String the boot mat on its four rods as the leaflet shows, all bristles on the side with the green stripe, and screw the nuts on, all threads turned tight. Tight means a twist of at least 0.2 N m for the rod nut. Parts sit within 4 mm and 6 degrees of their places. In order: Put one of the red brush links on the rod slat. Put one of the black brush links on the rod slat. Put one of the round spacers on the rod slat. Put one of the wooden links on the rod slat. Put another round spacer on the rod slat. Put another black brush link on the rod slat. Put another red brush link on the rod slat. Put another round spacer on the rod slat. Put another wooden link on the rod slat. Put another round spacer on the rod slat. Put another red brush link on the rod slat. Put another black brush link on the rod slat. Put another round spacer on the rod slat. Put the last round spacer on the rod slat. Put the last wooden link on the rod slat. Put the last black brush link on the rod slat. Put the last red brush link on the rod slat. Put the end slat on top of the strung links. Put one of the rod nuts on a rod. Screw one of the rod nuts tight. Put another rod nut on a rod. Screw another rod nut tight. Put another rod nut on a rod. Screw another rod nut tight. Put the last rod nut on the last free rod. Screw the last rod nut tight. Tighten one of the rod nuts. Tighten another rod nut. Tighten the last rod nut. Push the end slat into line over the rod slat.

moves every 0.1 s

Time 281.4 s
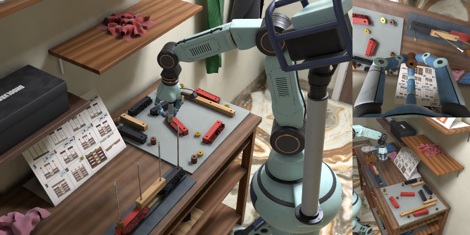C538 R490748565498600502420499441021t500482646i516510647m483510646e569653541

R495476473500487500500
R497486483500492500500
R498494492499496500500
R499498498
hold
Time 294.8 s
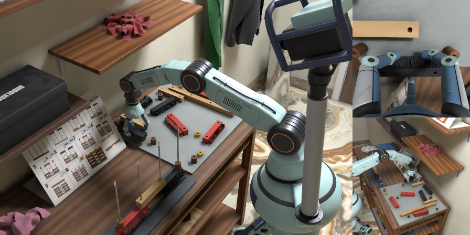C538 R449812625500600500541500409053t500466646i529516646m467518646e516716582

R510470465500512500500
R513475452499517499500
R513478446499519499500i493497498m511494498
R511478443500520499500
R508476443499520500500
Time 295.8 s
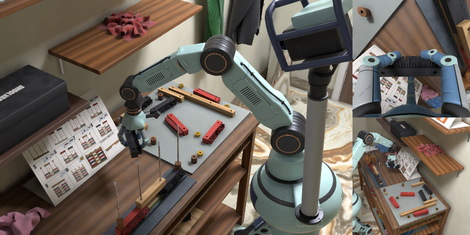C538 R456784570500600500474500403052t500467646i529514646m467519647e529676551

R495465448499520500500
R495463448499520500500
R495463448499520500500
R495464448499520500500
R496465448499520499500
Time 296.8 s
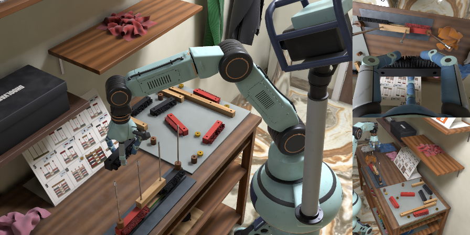C538 R453746509499600500413500451052t500467646i528515646m467518647e538668528

R501485465499513500500
R501491478499508500500
R500497491
hold
hold
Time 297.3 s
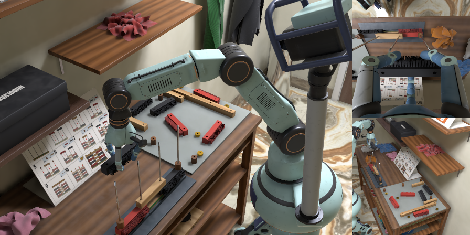C538 R454743501499600500408499460052t500467646i528515646m467518647e537669524

R500500500
hold
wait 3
R503501498501500500500i493502499
R506503496
R509506493501500500500
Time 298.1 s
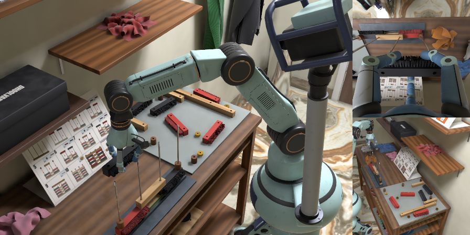C538 R455744500499600500408500460052t500467646i528515646m467518647e538669524

R511508491i494497498m512494497
R509510492501500500500
R506510496
R502507498
R500504499
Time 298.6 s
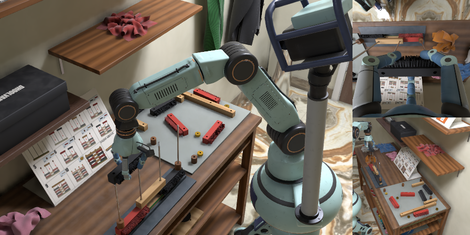C538 R459748497499600502409500460052t500467646i528514645m467519647e540667523

R500502500i493500499m511493497
hold
hold
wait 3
R500501500
R501503500500500501500i493501498m510493497
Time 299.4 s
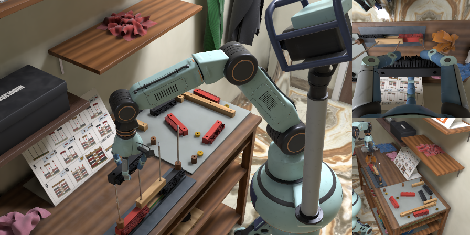C538 R459749497499600501409500460052t500467646i528514646m467519647e540668523

R501504500500500502500
R500505500
R500505500
R500505500i494498499m512494497
R500505500
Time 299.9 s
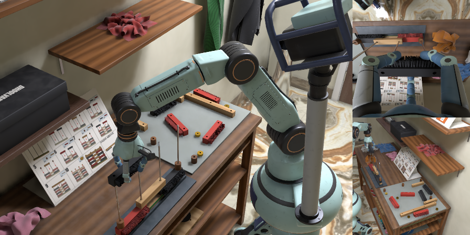C538 R459752497498600501409498460052t500467646i527514645m467518647e540667523

R500505500
R500504500
hold
hold
hold
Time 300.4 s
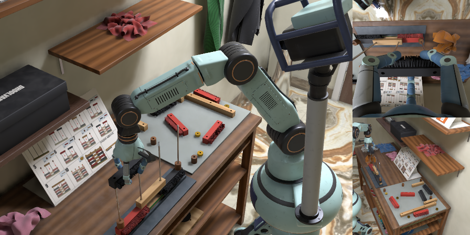C538 R459753497498600501409499460052t500467646i528514646m467519647e540668523

R500507500
R500517500i493500498m511493497
R499529500500500499500
R499539500
R500546500
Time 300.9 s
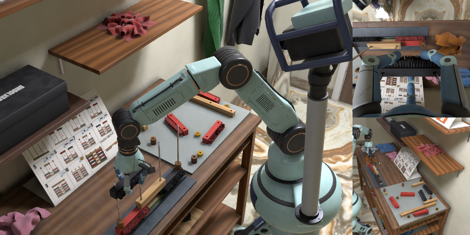C538 R459766497499600501409499460052t500467646i528514646m467518647e536670522

R500548500
R500548500
R500548500
R500542500
R500533500
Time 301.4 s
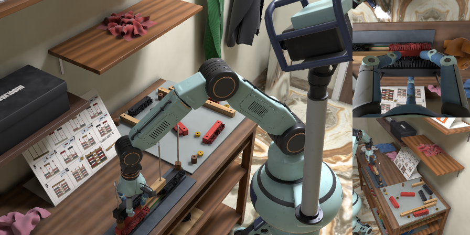C538 R459792497499600501409500459052t500467646i528514646m467518647e527679519

R500521500
R500510500
hold
hold
R500500500
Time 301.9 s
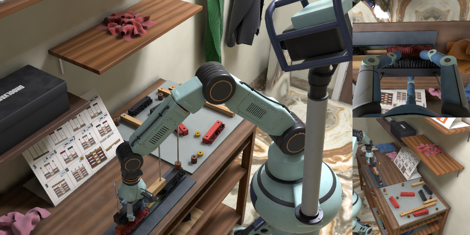C538 R459798497499600501409499459052t500467646i528514646m467518647e525681519

hold
Rt500503500i495501499m508495498
Rt500501500i498500500m503498500
Rt500499500i501501500m499501500
Rt500497500i503502500m497502500
Rt500495500i504503500m496502500
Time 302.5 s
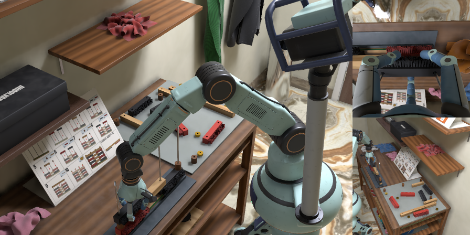C538 R459798497499600501409499459055t500466646i529514646m465519647e525681519

Rt500492500i509507500m495503499
Rm498502499
Ri505504501m500501500
Rt500498501
hold
hold
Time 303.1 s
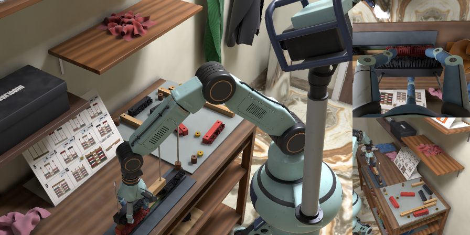C538 R459798497499600501409499459070t500457647i537521647m462522647e525681519

R500493500i500501500
R500483500
R500467500
R500453500
R501444500
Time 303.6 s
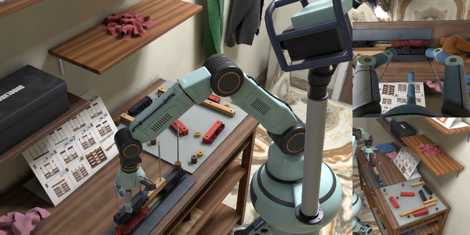C538 R459781497498600501409499459070t500457647i537522647m462522647e530676520

R501441501
R500439501
R501440502
R503446509500499499500
R506454519t500498500i502501500m498501500
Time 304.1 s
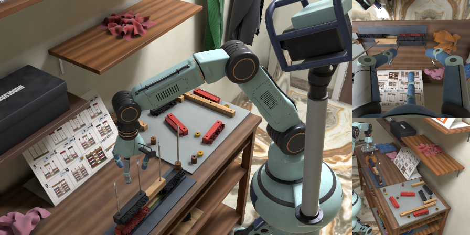C538 R460749500499600501409499459070t500457647i537522647m462522647e541667524

R511467534500498500500
R515481546500497500500
R518492553501496499500
R520499558501496499500
R520505559501497500500
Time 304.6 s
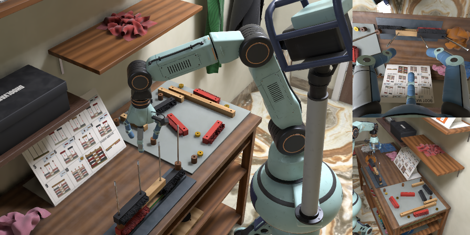C538 R469741527499600501412499453074t500455647i539522647m461522647e553659534

R520510557501497500500
R521514557500496500500
R520516557500496500500
R520517556501497499500
R521518555501497499500
